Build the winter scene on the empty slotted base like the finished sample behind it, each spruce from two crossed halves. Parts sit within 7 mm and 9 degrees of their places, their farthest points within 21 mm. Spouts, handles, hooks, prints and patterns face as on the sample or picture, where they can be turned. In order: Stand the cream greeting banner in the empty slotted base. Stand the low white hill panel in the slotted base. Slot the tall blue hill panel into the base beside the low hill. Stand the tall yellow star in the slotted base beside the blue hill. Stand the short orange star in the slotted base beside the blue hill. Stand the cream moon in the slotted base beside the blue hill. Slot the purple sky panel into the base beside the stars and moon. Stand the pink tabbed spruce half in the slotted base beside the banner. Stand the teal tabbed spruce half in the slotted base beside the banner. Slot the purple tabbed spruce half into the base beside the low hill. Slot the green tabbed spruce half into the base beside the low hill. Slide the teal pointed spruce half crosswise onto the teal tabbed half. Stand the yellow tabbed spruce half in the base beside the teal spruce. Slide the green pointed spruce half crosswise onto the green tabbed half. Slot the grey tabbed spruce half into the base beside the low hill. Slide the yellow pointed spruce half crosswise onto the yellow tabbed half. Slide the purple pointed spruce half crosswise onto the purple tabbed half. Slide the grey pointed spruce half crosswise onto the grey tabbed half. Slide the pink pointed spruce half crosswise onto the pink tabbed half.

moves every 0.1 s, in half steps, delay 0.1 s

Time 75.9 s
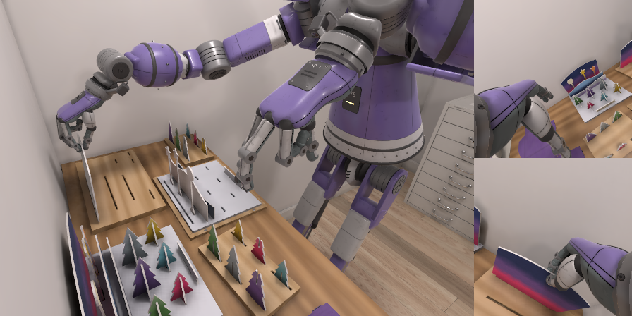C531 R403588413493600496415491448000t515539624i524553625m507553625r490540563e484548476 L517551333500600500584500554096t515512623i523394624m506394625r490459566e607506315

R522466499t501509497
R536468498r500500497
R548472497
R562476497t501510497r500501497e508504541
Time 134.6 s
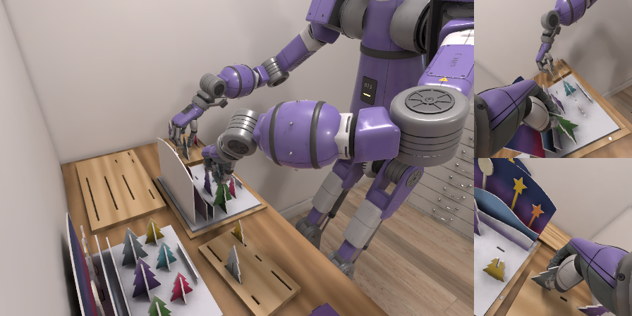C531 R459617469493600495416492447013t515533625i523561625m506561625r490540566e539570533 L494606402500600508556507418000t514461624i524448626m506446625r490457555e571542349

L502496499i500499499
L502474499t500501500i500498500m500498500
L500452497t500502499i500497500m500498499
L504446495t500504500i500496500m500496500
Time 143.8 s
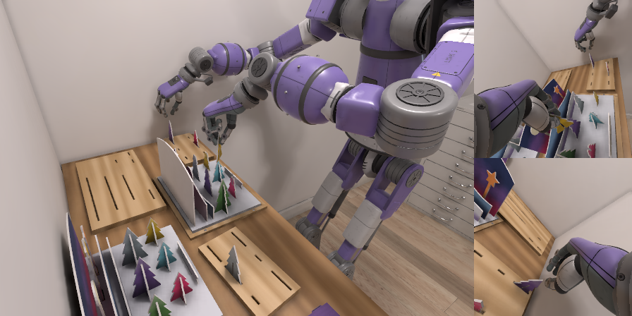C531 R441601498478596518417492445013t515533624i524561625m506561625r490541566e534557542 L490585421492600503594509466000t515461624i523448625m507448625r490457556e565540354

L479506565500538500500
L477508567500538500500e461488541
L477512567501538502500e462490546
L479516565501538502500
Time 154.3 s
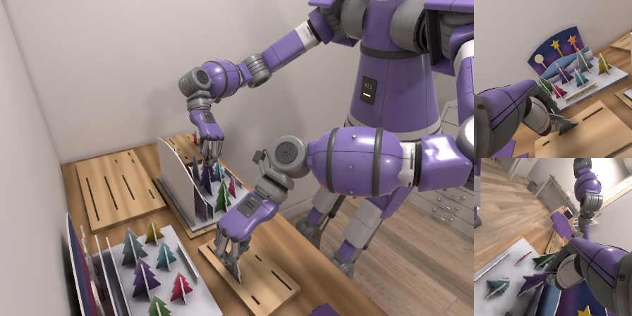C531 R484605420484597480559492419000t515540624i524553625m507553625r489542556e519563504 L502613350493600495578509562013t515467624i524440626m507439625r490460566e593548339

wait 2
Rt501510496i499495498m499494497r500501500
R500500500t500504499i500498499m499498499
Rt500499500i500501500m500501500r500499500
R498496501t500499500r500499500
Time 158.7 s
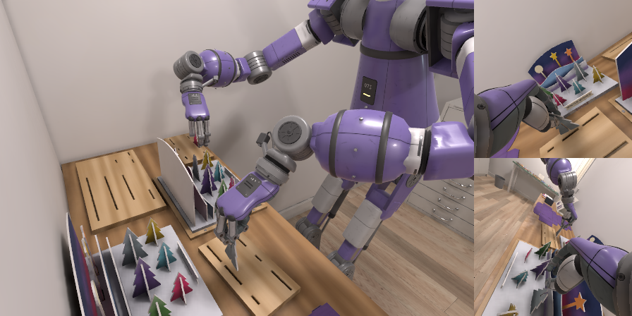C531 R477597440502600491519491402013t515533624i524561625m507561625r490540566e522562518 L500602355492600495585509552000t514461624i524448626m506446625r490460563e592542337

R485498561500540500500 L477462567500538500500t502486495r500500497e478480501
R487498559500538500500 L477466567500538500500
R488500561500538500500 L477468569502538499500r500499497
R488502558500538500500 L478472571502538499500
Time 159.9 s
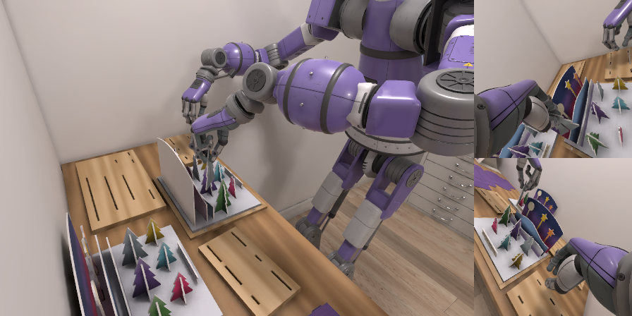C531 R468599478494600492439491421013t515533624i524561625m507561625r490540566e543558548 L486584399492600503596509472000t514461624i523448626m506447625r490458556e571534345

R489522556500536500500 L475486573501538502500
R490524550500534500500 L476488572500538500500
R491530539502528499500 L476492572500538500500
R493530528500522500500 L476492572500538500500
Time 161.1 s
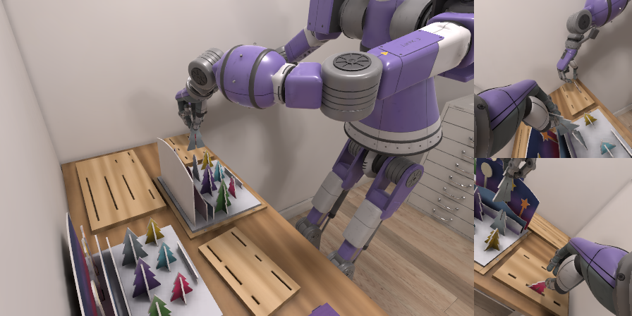C531 R465609492492600495416491447013t515533624i524561625m507561625r490540566e551562550 L473585438495599509554510416000t514461624i523448626m506447625r490458556e549536375

L498514501
L500504500500500500500
hold
hold
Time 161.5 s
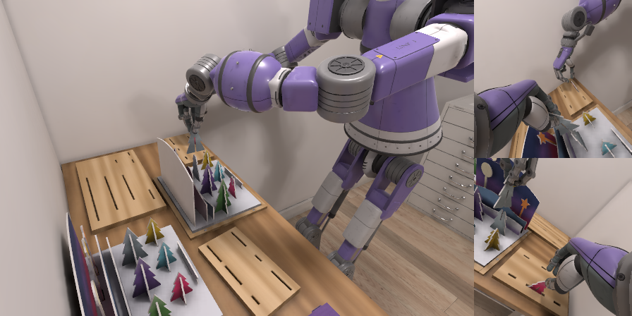C531 R465609492492600495416491447013t515533624i524561625m507561625r490540566e551562550 L473587438495600509553510416000t514461624i523448626m506447625r490458556e549537375

R500512503502500499500 L496506498499492498500
R499526506 L493510498497486500500
R498536504 L494512499
R498538501 L497510500500496500500
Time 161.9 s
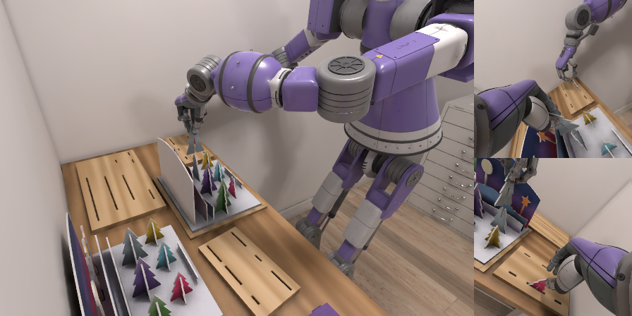C531 R465612493493600495415491447013t515533624i524561625m507561625r490540566e551563549 L472589438495600507558509419000t514461624i523448626m506447625r490458556e549537375

R500532500 L500516500
R500522500 L500522500
R500510500 L500542500
L500562500e503526515
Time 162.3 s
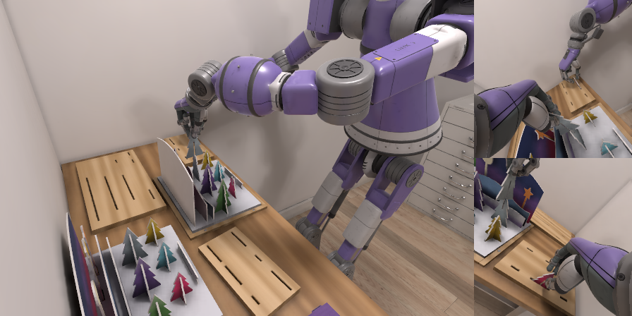C531 R465618493493600495416491447013t515533624i524561625m507561625r490540566e551565547 L471592438495600508558509419000t514461624i523448626m506447625r490458556e549540377

L503574500e504530519
L502568499e504530519
L500542500
hold
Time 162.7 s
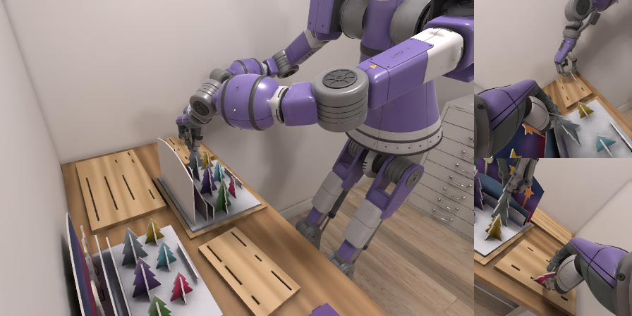C531 R465619493493600495415491447013t515533624i524561625m507561625r490540566e552565547 L472605438495600508558509419000t514461624i523448626m506447625r490458556e550545380

L500504500
hold
Lt501490497i499505498m500505498r500499500
Lt500497499i500502499m500502499
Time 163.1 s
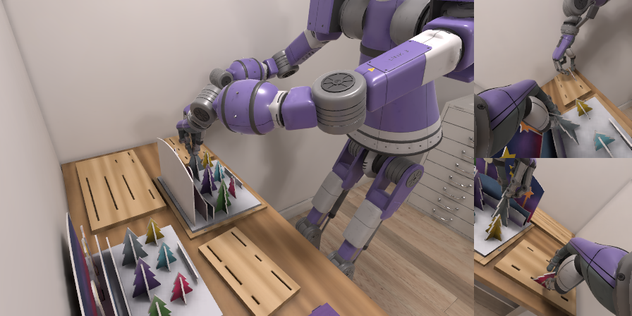C531 R465618493493600495416491447013t515533624i524561625m507561625r490540566e552565547 L472606438495600507558509419000t514461624i523448626m506447625r490458556e550545380

L500500500t500501500i500499500m500499500r500501500
Lt500501500i500499500r500501500
L500494500t500501500i500498500m500498500
L502472499t500502500i500497500m500497500
L502450499t501505500i499493500m500495500r500500502
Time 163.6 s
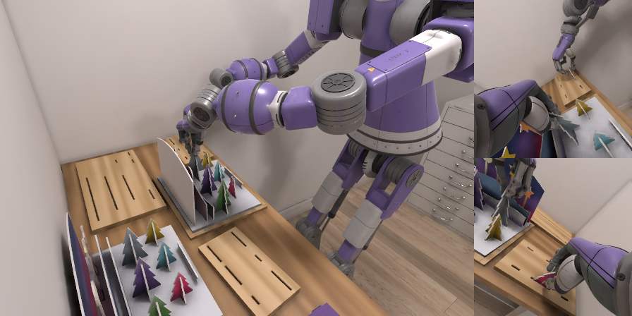C531 R465619493493600495415491447013t515533624i524561625m507561625r490540566e552565547 L472605438495600507558509419002t514463624i524446626m506445625r490458556e550544379

L504446495i500493500r500501505
L504456489t501503500i500495500m500497500r500501505
L507476482r500501506
L509496481r500501505
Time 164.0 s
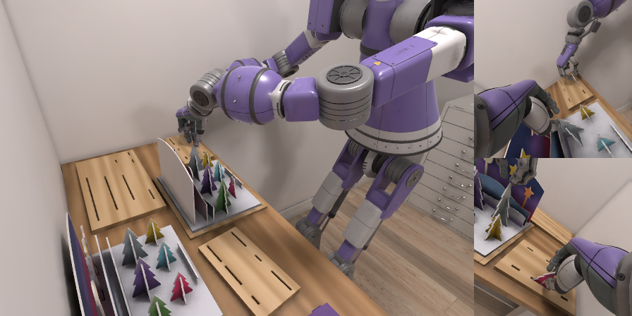C531 R465618493493600495416491447013t515533624i524561625m507561625r490540566e552565547 L472595436495600507558509419012t515467624i524439626m506440625r490459561e550540374

L504514489r500500504
L502522499
R500500500 L500528503r500500501
L498530501
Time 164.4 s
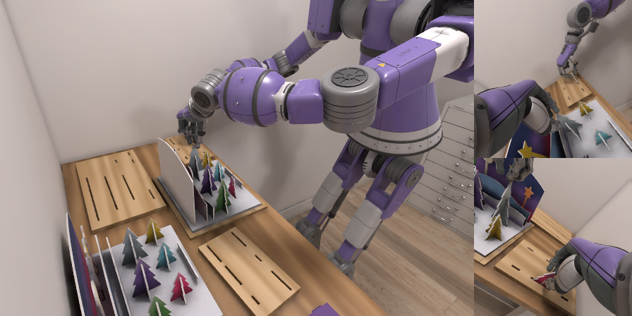C531 R465618493493600495415491447013t515533624i524561625m507561625r490540566e552565547 L473598435495600507558509419013t515467624i524439626m506440625r490460565e551542374

L500532500500504500500
L503532500500508500500
L506532501500508500500m501499501
L504528502500508500500m501498501
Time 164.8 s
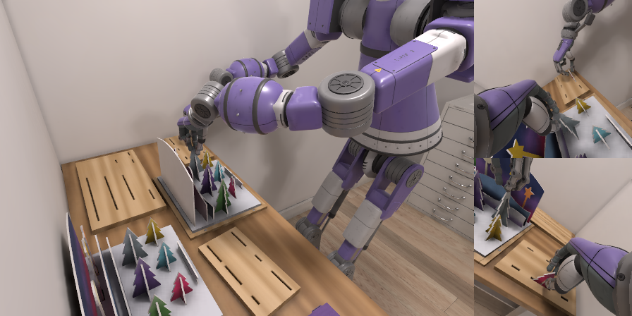C531 R465618493493600495416491447013t515533624i524561625m507561625r490540566e552565547 L473604435495600508555509417013t515467624i524439626m506440625r490460566e552546377

L503518500
Li500501500
L500504500
Lm500497501
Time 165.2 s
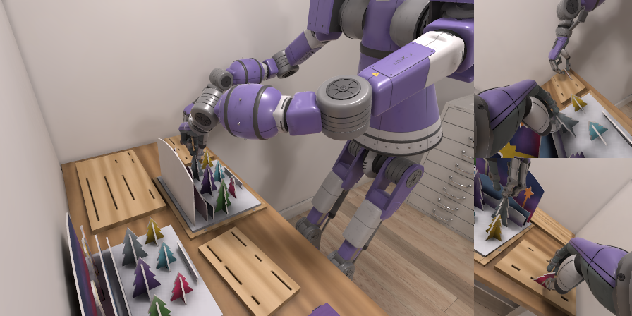C531 R465618493493600495416491447013t515533624i524561625m507561625r490540566e552565547 L474606435495600508553509416013t515467624i524439626m506440625r490460566e552547378

Li499501499
Rt500501500i500498500m500497500 L500502500
R500502500t500504500i500496500m500495500 L500494500i499502499
R500504500i500496500m500495500 L503482498e496484488
Ri500495500m500495500 L510466490
R500500500t500503500i500495500m500495500 L519456479m500501500
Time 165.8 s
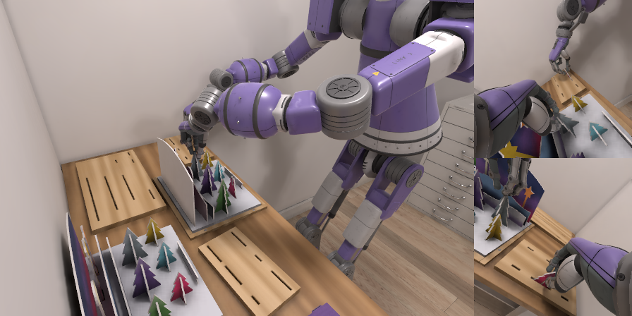C531 R465619493493600495415491447006t515536624i524557625m507557625r490540566e552565547 L474604435495600508553509416013t515467624i523440625m506438626r490460566e552544375

R500492500t500503500i500495500m500495500 L539454462i500499501
R500482500t500503500i500495500m500496500 L554452448
R502468496500496500500t500503499i499499499m499498499 L567458436
R504456492502492499500t501509497i499497498m499497497r500500498 L575462427e565476410
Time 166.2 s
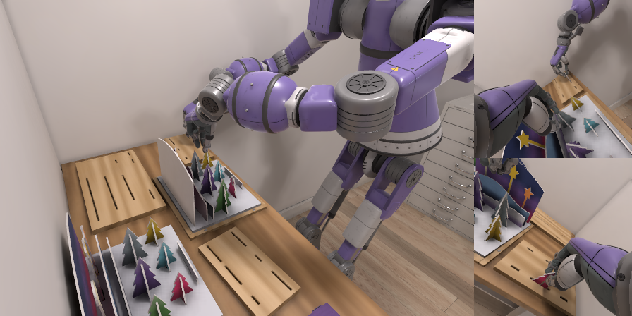C531 R465617493493600495416491447000t515537625i524553626m507553626r490540566e551564548 L483594426495600508553509416013t515467624i523439626m506439626r490460566e560540359

R509452481500484500500t502514494i498496497m499494496r500500497 L580468423
R515456467500476500500i499495498 L580472423
R523458453500470500500t501512496i498493498m500493497r500500497 L583476421
R527460445500466500500r500500497 L581478421
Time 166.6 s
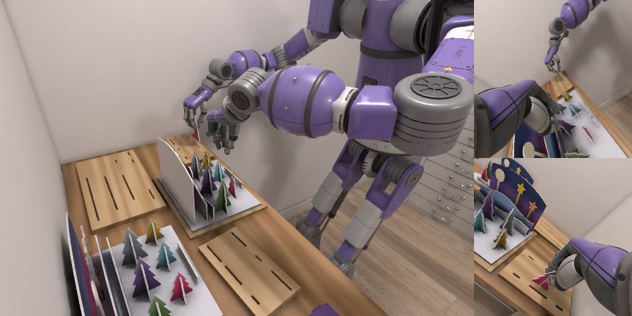C531 R467607488493600495423491436000t516540623i524554625m506552625r490540563e548559550 L500587410495600508553509416013t515467624i523439626m506439626r490460566e577536343

R529464439499462498500 L582482420e593478444
R530470436499462498500m499494497r500500497 L582486420e595476450
R530472436499462498500 L581488421e598478460
R530474433500462500500t501513495r500501497 L582492420e601478468
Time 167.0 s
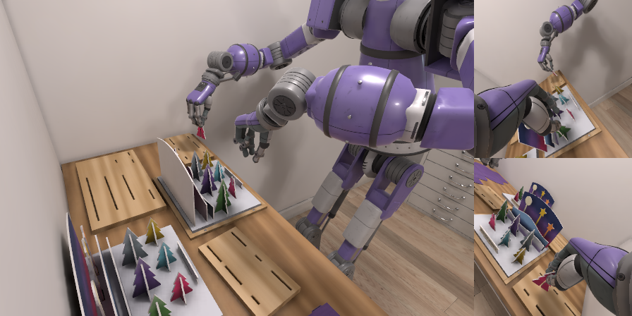C531 R474600475495600493443492418000t515539624i523553625m507552625r490540560e542558548 L517584394495600508553509416013t515467624i523439626m506439626r490460566e597532332

R530474433498462501500 L579496422
R531482435499462498500 L572504429
R530482433499462498500r500501499 L561506441
R530484433500462500500 L548512454
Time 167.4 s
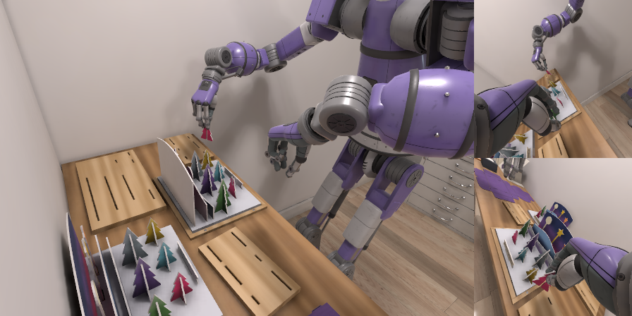C531 R480595461497600492468491406000t515539624i523553625m506552625r490541557e536560541 L533583378495600508553509416013t515467624i523439626m506439626r490460566e616528329

R530486433500462500500 L530516470
R530486433499462498500r500501499 L517516483499500498500
R530490433499462498500 L505512494
R532490432498462501500
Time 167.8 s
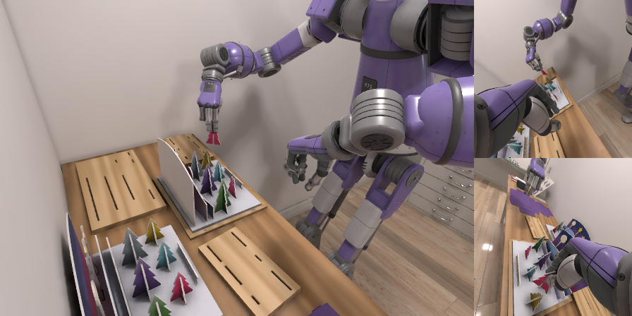C531 R487592447500600491495491401000t515539624i523553625m506552625r490542556e529562530 L539586373496600508553509416013t515467624i523439626m506439626r490460566e621527329

R532492432498462501500
R532496432499462498500
R532500432499462498500
R531504435500462500500
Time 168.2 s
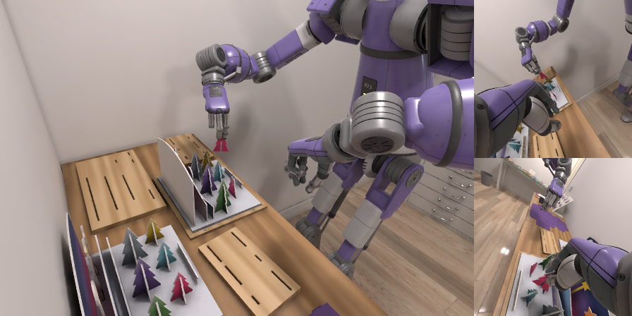C531 R494591433503600491523490403000t515539624i523553625m506552625r490543556e523564517 L539587373496600507553508416013t515467624i523439626m506439626r490460566e621527329

R528510440500466500500t500512495
R525514447500470500500
R520522460500476500500
R515528469500480500500
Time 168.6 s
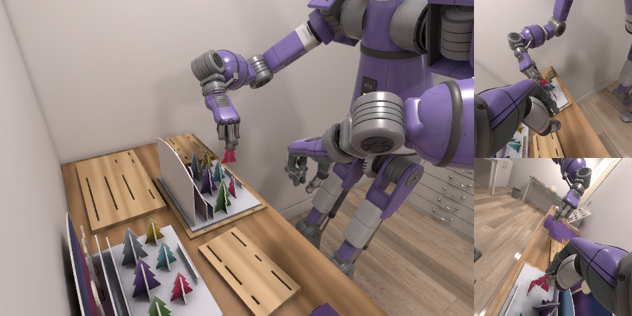C531 R500593421505600492545491411000t515539623i523553625m506552625r490543556e520564504 L539587373496600507553508416013t515467624i523439626m506439626r490460566e621527329

R507528485500488500500
R502522493498494501500
R500512500
R500504500500500500500
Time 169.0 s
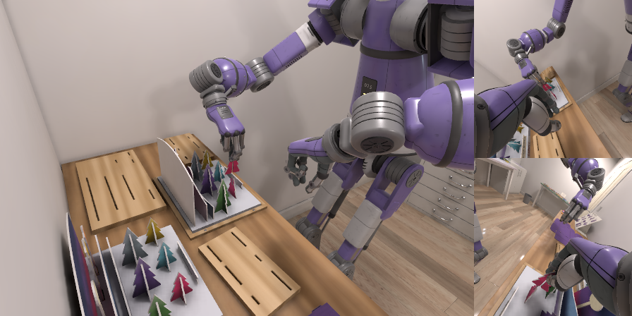C531 R501598418505600492552490415000t515539623i523553625m506552625r490543556e521565502 L539587373496600507553509416013t515467624i523439626m506439626r490460566e621527329

hold
hold
R500504497501494494500
R499508496500488490500
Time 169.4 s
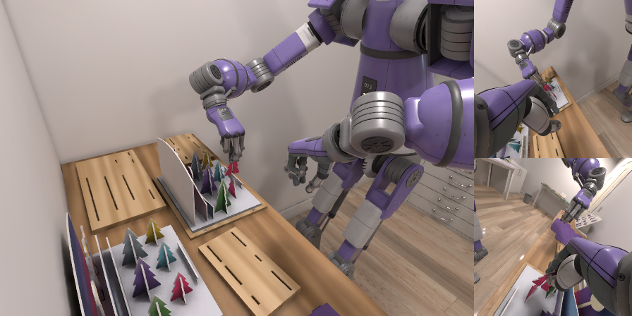C531 R501599418506600492552490415000t515539623i523553625m506552625r490543556e521565501 L539587373496600507553509416013t515467624i523439626m506439626r490460566e621527329

R499512496500490493500
R499512498
R500514500
R500520500
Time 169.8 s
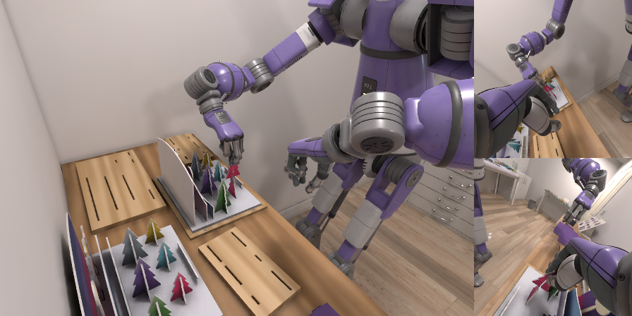C531 R501601417510599492557488418000t515539623i523553625m506552625r490543556e520565498 L539587373496600507553509416013t515467624i523439626m506439626r490460566e621527329

R500532500
R501544502
R501546502
R500542500
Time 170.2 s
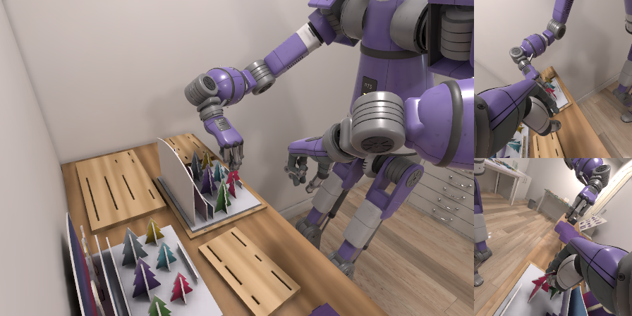C531 R501607417510599492557488418000t515539623i523553625m506552625r490543556e522567497 L539587373496600507553509416013t515467624i523439626m506439626r490460566e621527329

R500526500
hold
hold
hold
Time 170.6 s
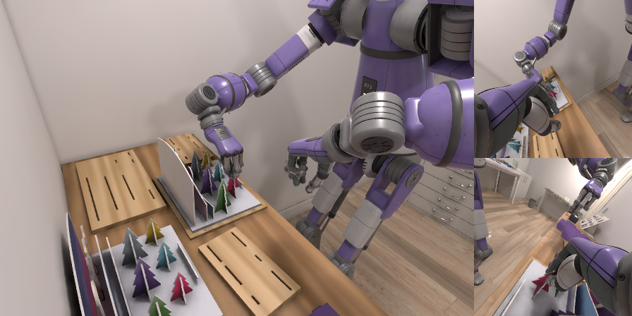C531 R501611417510599492557488418000t515539623i523552625m506552625r490543556e523568497 L539587373496600507553509416013t515467624i523439626m506439626r490460566e621527329

R500500500t500509497i499495498m500496498
Rt500503499i500498499m500499499
Rt500499500i500501500m500501500
R498496501t500499500m500501500
R498478501t500498500i500502500m500502500
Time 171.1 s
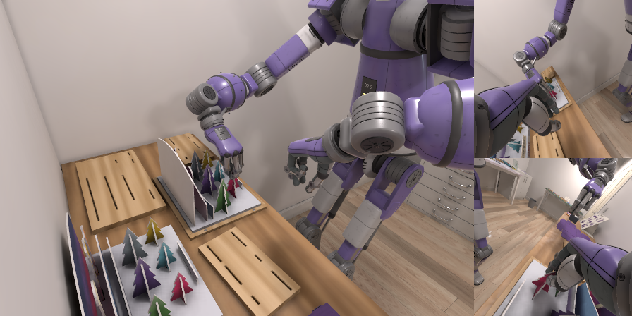C531 R501611417510599492557488418001t515537624i523554625m506553625r490543556e523568497 L539587373496600507553509416013t515467624i523439626m506439626r490460566e621527329

R498458501t500498500i500503500m500502500
R496452505t500496500i500504500m500504500
R496462511i500506500m500506500r500499503
R491480514t500499500r500499505
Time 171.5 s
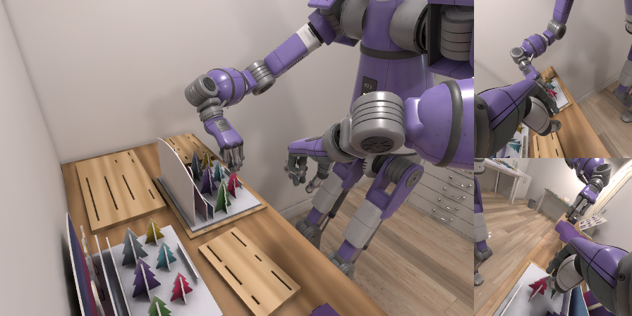C531 R501604418510599492557488418007t515534624i523557625m506556625r490543556e521566499 L539586373496600507553509416013t515467624i523439626m506439626r490460566e621527329

R489496516t500500501r500499505
R493514510r500499506
R500524503t500499500m500501500r500499505
R503530498r500499504
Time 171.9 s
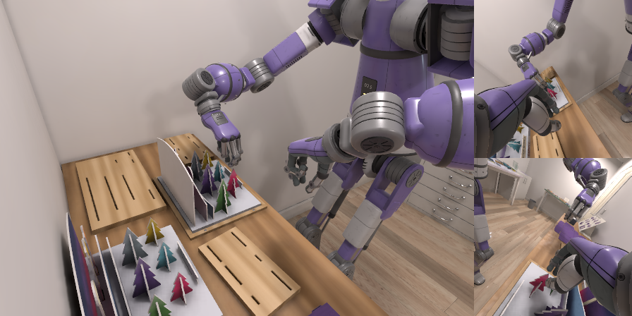C531 R499603420510599492556488418012t515533624i523561625m506560625r490541562e521565500 L539587373496600507553509416013t515467624i523439626m506439626r490460566e621527329

R502528499500498500500
R499530498500490500500
R496530498500484500500i501500500
R496530498503480500500m500501501
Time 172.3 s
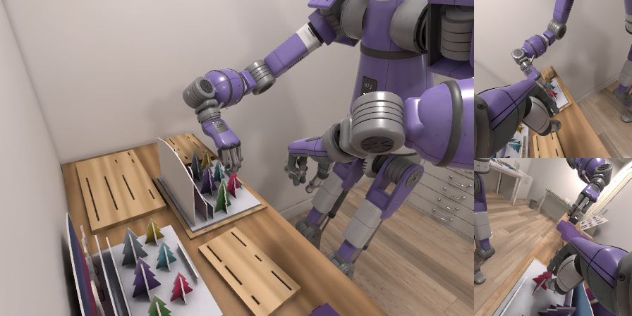C531 R499610420511599493560488421013t515533624i523561625m506560624r490540566e521566497 L539586373496600507553508416013t515467624i523439626m506439626r490460566e621527329

R497526500501484502500
R497514500500490500500
Ri499499500
R501504502m500503502
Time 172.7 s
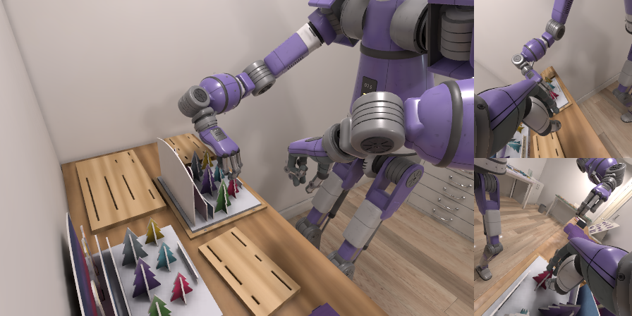C531 R499613420511599494567488427013t515533624i525562626m506559625r490540566e521565493 L539587373496600507553509416013t515467624i523439626m506439626r490460566e621527329

hold
hold
R500496500i499498499
R500488503i499497499m501503501
